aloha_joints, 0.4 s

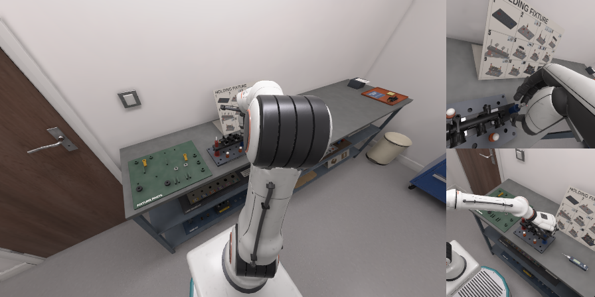R joints 31 6 110 -25 33 16, 566 -317 131, 0 -1 -100, 72 -69 1, 31, tips 21 41 176, 33 93 178, 9 92 178, -14 57 91, -31 56 81. Torso joints 448. Base. Head -28 45. Camera 13 117 667, 63 -34 -70, -47 -88 0
[0.543, 0.098, 1.927, -0.442, 0.570, 0.287, 0.22, 0.021, 0.041, 0.176, 0.033, 0.093, 0.178, 0.009, 0.092, 0.178, -0.014, 0.057, 0.091, -0.031, 0.056, 0.081, 0.448, 0.000, 0.000, 0.000, -0.493, 0.778]

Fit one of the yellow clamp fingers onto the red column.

[0.542, 0.098, 1.926, -0.442, 0.571, 0.287, 0.22, 0.021, 0.040, 0.176, 0.034, 0.093, 0.178, 0.009, 0.092, 0.178, -0.014, 0.057, 0.093, -0.030, 0.056, 0.084, 0.491, 0.000, 0.000, 0.000, -0.492, 0.778]
